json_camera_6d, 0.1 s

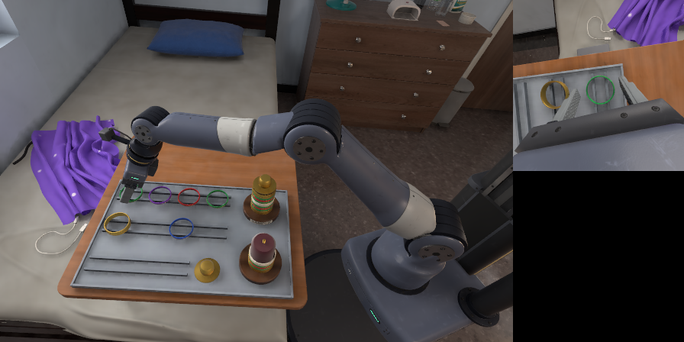R -338 39 736, -52 61 60, -12 -75 65, 75. Base. Camera 644, 7 -67 -74
{"arm": {"position": [-0.338, 0.039, 0.736], "rotation": [-0.845, -0.263, -0.465, -0.124, -0.750, 0.650], "gripper": 0.075}, "base": [0.000, 0.000, 0.000]}

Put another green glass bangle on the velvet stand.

{"arm": {"position": [-0.339, 0.047, 0.744], "rotation": [-0.849, -0.268, -0.455, -0.116, -0.745, 0.657], "gripper": 0.075}, "base": [0.000, 0.000, 0.000]}
